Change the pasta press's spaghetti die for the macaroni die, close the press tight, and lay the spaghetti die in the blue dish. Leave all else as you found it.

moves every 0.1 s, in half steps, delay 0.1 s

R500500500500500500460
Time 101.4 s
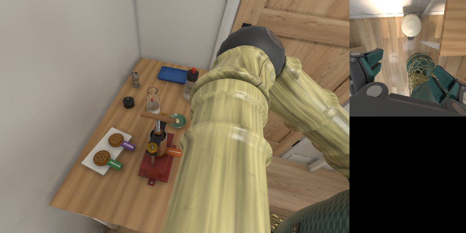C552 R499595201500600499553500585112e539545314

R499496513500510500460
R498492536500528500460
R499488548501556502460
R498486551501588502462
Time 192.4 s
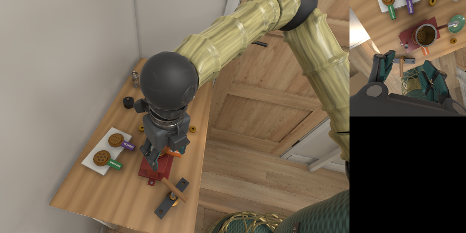C552 R502602298501600499585500553070e589544381

R479516574503522501500
R488540549502512499500
R493546520
R498536505
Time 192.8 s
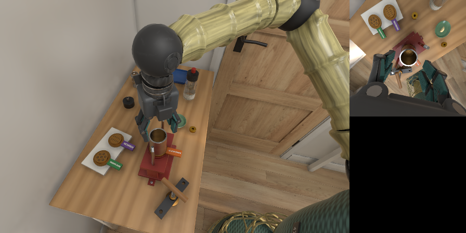C552 R498604314501600499592500538070e594546386

R502518499501500502500
R502506499
hold
hold
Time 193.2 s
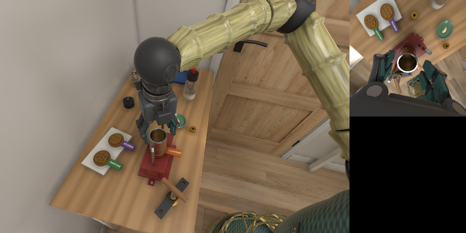C552 R498609315500600500592500538070e594548387

R499514498
R499528498
R499536498502500499500
R499538498
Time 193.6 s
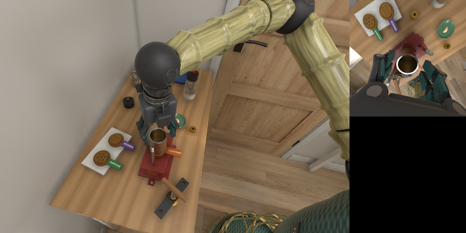C552 R497612315500600500592500538070e594550387

R501532497
R500520500
R500510500
hold
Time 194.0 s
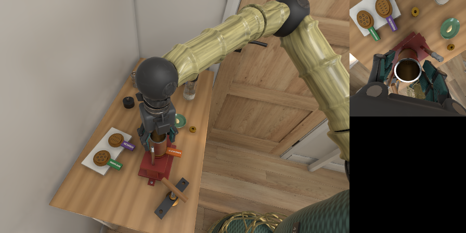C552 R497619314501600500592499538070e592552388

hold
R500498500500500500494
hold
hold
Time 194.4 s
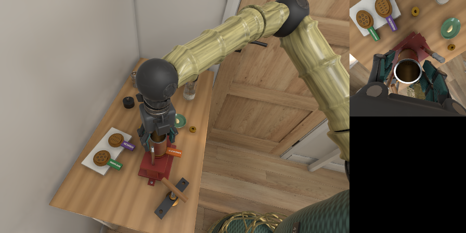C552 R497619314500600500592499538070e592552388

hold
R500500500500500500460
R500500500500500500460
R499500498500500500460
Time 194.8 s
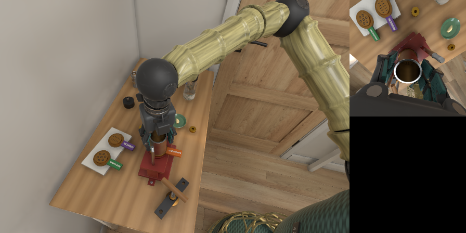C552 R497619314500600500592499538053e592552388

R499500498500500500490
R499500498500500500490
R500500500500500500490
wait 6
R500502500
hold
hold
R503484501
R511466504500498500500
